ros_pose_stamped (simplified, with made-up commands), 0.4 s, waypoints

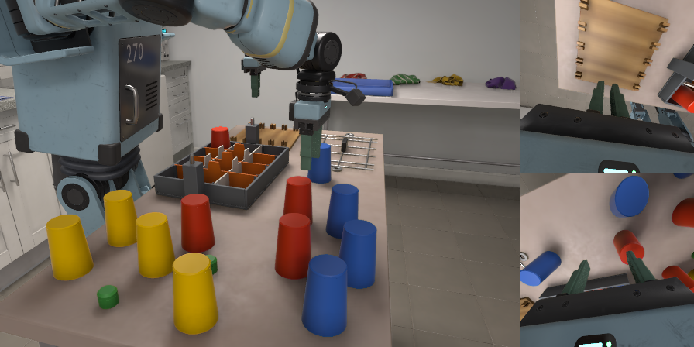R 508 -223 125, -1 0 -100, -26 -97 0, 67. L 331 334 156, 0 -1 -100, -18 -98 0, 13. Base. Camera 483 -964 386, -10 92 -37, 99 10 -1
right_pose: {position: {x: 0.5085, y: -0.2229, z: 0.1247}, orientation: {x: -0.992, y: 0.130, z: 0.003, w: 0.001}}
right_gripper: {position: 0.0668}
left_pose: {position: {x: 0.3315, y: 0.3340, z: 0.1558}, orientation: {x: 0.996, y: -0.088, z: 0.000, w: 0.002}}
left_gripper: {position: 0.0128}
base: {forward: 0.0000, left: 0.0000, turn_left: 0.000}

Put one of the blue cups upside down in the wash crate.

right_pose: {position: {x: 0.5722, y: -0.2993, z: 0.1144}, orientation: {x: -0.991, y: 0.130, z: -0.001, w: -0.001}}
left_pose: {position: {x: 0.3315, y: 0.3340, z: 0.1553}, orientation: {x: 0.996, y: -0.088, z: 0.000, w: 0.002}}
base: {forward: -0.0001, left: 0.0000, turn_left: 0.000}
